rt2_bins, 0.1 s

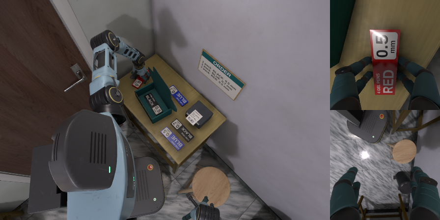R 354 -200 171, 0 0 -100, 88 48 0, 112, tips 19 -66 131, 19 66 131, -19 66 131, -19 -66 131. L 193 627 15, 0 0 -100, -74 67 0, 55, tips 19 35 131, 19 -36 131, -19 -36 131, -19 35 131. Base. Camera 225 -112 1161, 7 39 -92, 98 -18 0

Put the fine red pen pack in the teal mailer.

0 128 128 128 128 128 128 0 128 128 128 128 128 128 128 128 128 128 128 128 128 128 128 128 128 128 151 128 125 128 128 130 128 128 130 128 128 125 128 128 128 128
